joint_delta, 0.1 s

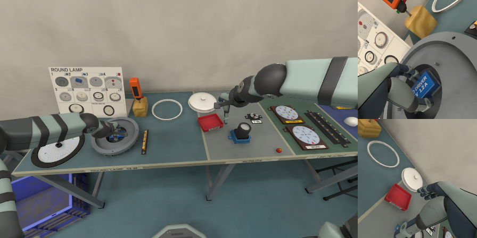R joints 155 29 31 115 41 -6 -15, 516 -203 1071, 0 0 -100, 100 0 0, 81, tips 13 -10 103, 18 89 104, 3 90 105, -11 90 102. L joints 114 39 39 95 36 21 -32, 588 289 868, 3 7 -100, -99 -13 -4, 44, tips 12 -11 105, 20 -67 105, 6 -67 105, -8 -34 55. Torso joints 722. Base. Camera 134 -5 1455, 68 -5 -73, -7 -100 0

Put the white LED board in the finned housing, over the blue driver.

L509501501504508496503500t500500500i500500500m500500500r500500500 B500500500
